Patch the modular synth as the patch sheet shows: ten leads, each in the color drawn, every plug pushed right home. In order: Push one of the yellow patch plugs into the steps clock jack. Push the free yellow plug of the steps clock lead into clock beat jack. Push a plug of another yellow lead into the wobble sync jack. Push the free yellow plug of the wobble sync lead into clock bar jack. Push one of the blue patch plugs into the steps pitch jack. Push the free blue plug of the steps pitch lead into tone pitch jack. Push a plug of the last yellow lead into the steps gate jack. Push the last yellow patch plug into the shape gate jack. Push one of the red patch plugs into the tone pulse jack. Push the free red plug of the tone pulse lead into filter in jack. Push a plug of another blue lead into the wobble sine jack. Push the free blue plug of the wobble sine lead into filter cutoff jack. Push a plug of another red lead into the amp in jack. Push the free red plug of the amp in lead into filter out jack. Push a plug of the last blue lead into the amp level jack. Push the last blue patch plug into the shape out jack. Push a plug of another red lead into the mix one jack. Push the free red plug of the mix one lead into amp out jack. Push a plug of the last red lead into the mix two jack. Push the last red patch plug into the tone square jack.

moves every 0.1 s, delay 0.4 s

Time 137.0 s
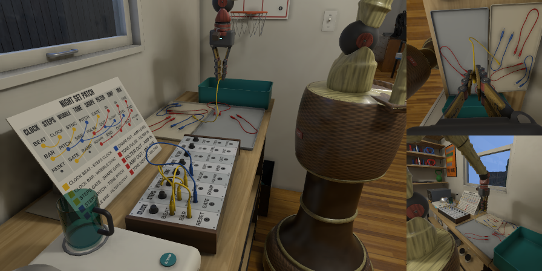C525 R517559540500600503402500518008e610441526

R502440492506445495500
R502443489506444494500
R502446484507445494500
R502454479507445493500
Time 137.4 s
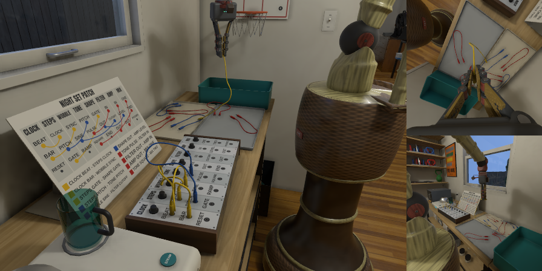C525 R517538538500600509407503463008e616436524

R503463475508445493500
R503474470509446492500
R503483466509446492500
R504492461510446492500
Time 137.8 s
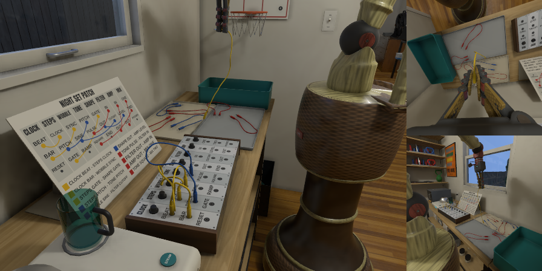C525 R518515533497599517461514409008e624430521

R504496457511446491500
R505499452512447491500
R505499448512447490500
R505499445513448490500
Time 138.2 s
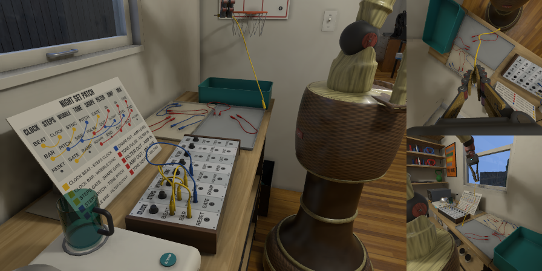C525 R519504521491596525537526411008e628428519

R505498443514450490500
R505498442513455491500
R505499443511461492500
R505499450510467493500
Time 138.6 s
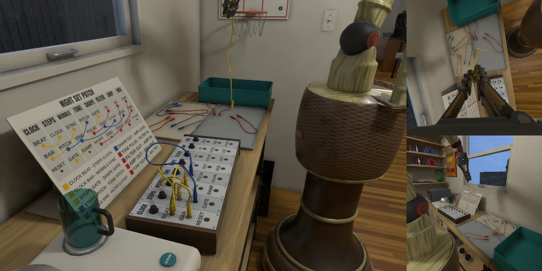C525 R521503501481593532590529468008e631427517

R505499459509472495500
R504498466507476496500
R504498470506479496500
R503498474505484497500
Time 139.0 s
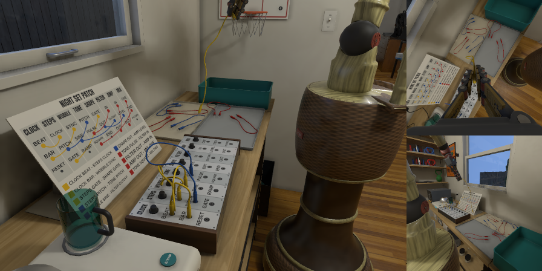C525 R523503477471589535593516534008e628427512

R503499477504489498500
R502499483
R502498490
R501498497500500500500
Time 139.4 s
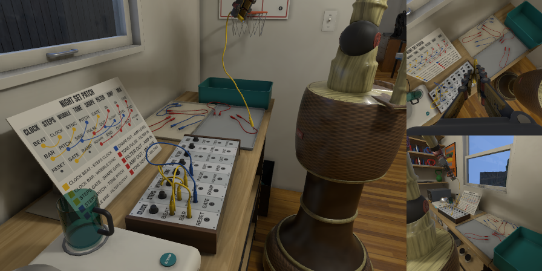C525 R525503461465587534575504566008e626427507

Re499519499
Re499519500
Re500518500
Re500518500
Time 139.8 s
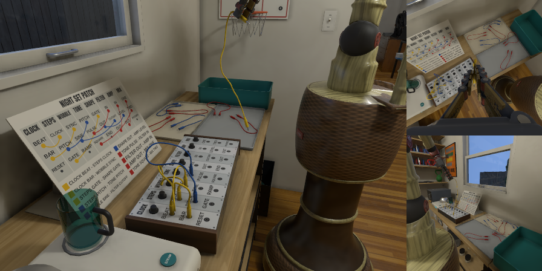C525 R525503452463587534568500573008e624427503

Re500518500
R502499502
R502499503
R501498503
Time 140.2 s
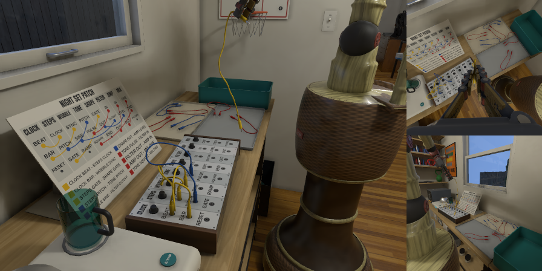C525 R525503453463587534568500573008e624427503

Re500518500
Re499519500
Re500519500
hold
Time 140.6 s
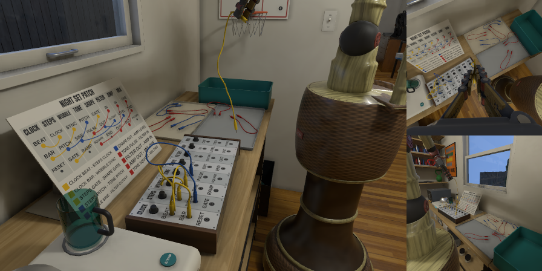C525 R525503453463587534568500573008e624427503

hold
R502498502
hold
hold
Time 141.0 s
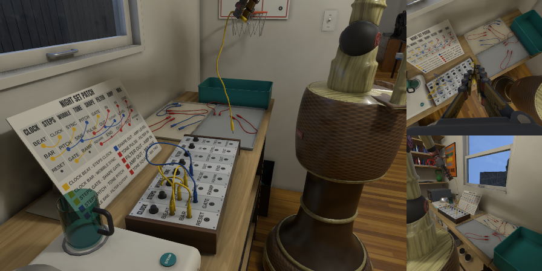C525 R525503453463587534568500573008e624427503

hold
hold
hold
hold
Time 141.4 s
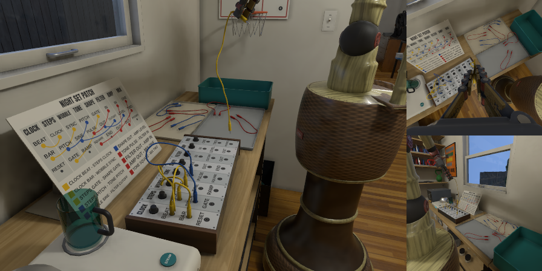C525 R525503453463587534568500573008e624427503

hold
hold
hold
hold
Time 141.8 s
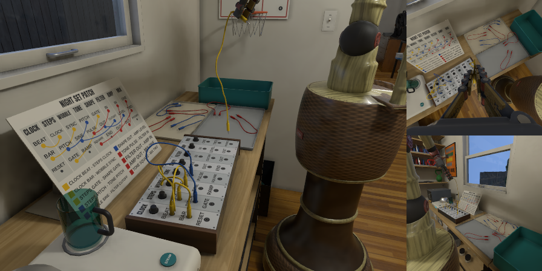C525 R525503453463587534568500573008e624427503

hold
hold
hold
hold
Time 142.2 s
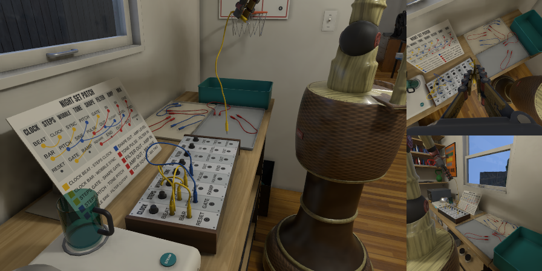C525 R525503453463587534568500573008e624427503

hold
hold
hold
hold
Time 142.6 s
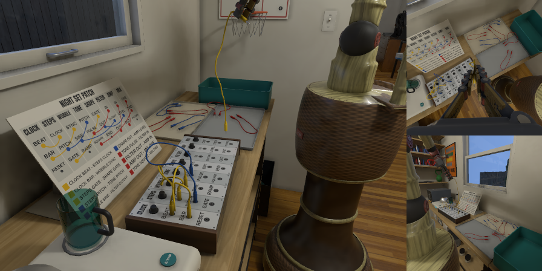C525 R525503453463587534568500573008e624427503

hold
hold
hold
hold
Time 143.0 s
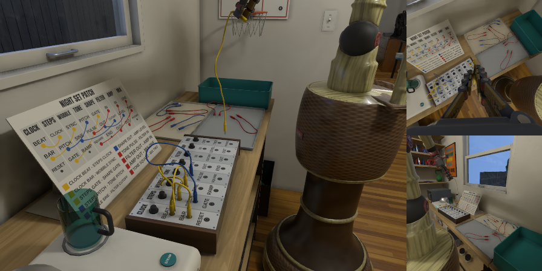C525 R525503453463587534568500573008e624427503

R501499501
R500502498
R499506493
R495515481
R492522469
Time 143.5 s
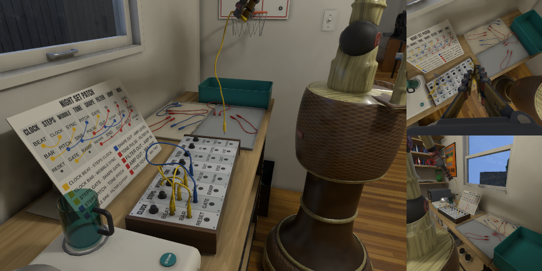C525 R525503453463587534568500573008e624427503

R489528456500498501500
R487527448501496504500
R487526446503491511500
R488526446505486518500
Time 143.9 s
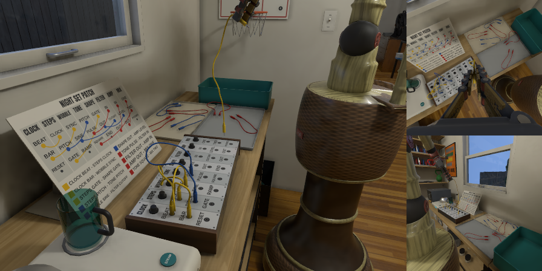C525 R524508447464587534568500573008e619430497

R489530449506482523500
R490535454507480524500
R491546465508479524500
R493554476508479525500
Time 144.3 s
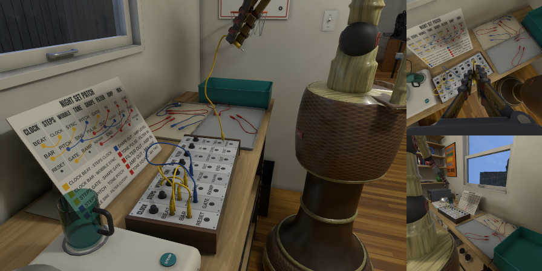C525 R518520426453581534562503578008e613437482

R497561486508479525500
R500561491507479524500
R500560488508479524500
R498558481508480523500
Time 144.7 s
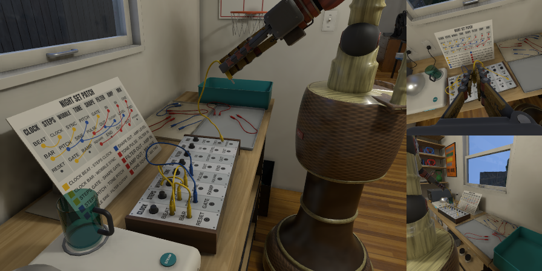C525 R514533409425561527541509591008e614445473

R496555470507481522500
R494550463506483519500
R494546464504489512500
R494541470502494506500
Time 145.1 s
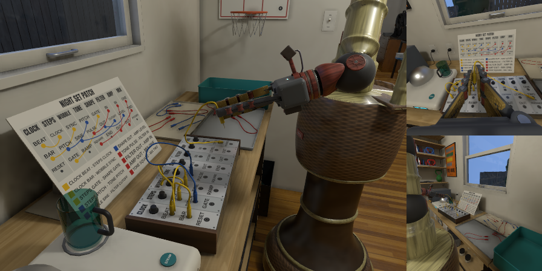C525 R513562402403525505507507600008e611470460

R497531481
R499523493
R500512500
R500506502
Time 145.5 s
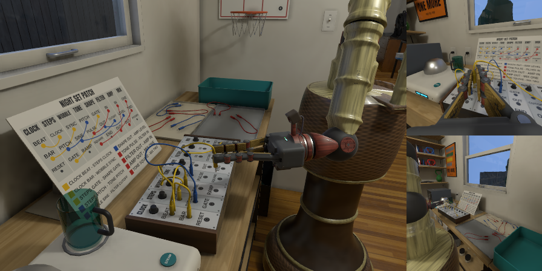C525 R510581389401505489489499599008e606490450

hold
Re502507503
hold
hold
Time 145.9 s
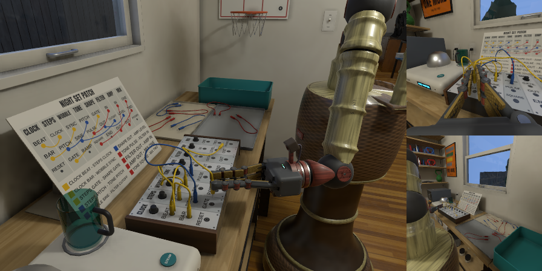C525 R509592384401503487487498599008e603502445

hold
R501502501500500501500
R501506501500500502500
R501507501500500502500
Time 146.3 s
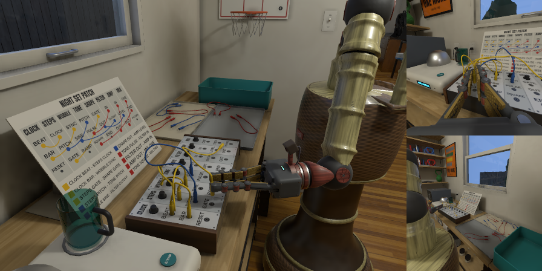C525 R509593384401503487486498599008e603503445

R501505501
R501504501
R501505501
R501507501
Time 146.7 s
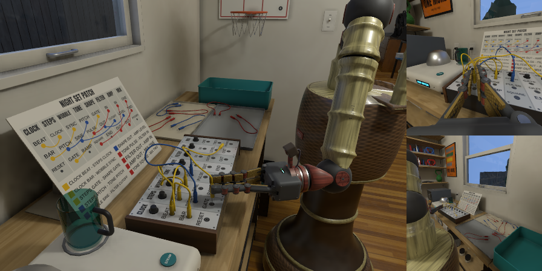C525 R509595384401501487487498599008e603505445

R502509501500500500500
R502508501
R501509501
R501511501
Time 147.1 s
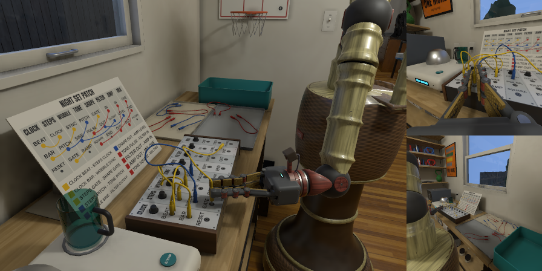C525 R509597384401501487487498599008e603508444

R501511501
hold
hold
R501506502
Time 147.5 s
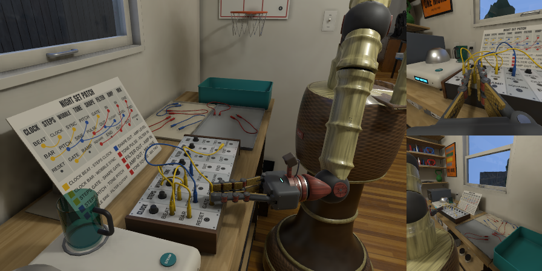C525 R509600384401499487487498599008e602511443

R502501502501499497510
R502500502501499497509
hold
hold
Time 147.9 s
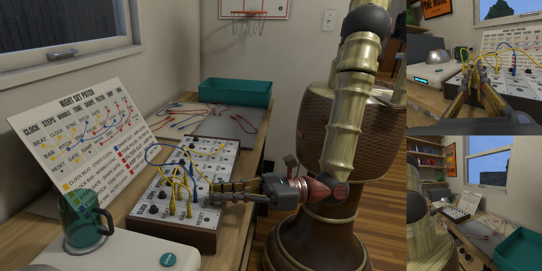C525 R509600384401498487487499599008e602513442

hold
hold
hold
R507496502
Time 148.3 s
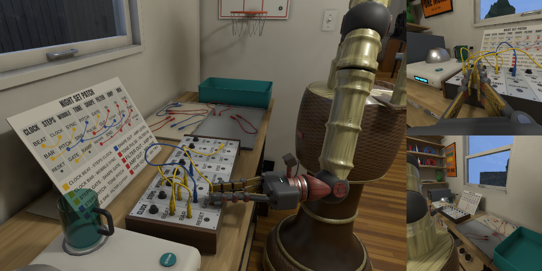C525 R509600384401500487487498599010e602511443

R516497503
R534496504e519498499
R548493507500500500507
R549476508
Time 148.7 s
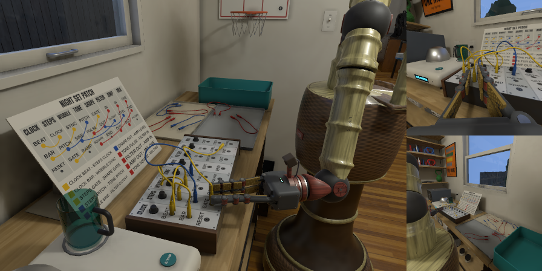C525 R510600384401501487487498599017e603510443

R539459509499501500500
R523443509498502500500
R510437510495505498500
R502438509483512494500
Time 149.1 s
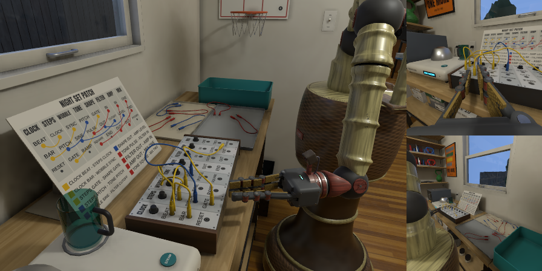C525 R524599386401501486486498599017e610507444

R501446509472520490500
R502457511465525490500
R501465515462528491500
R499474522461530493500
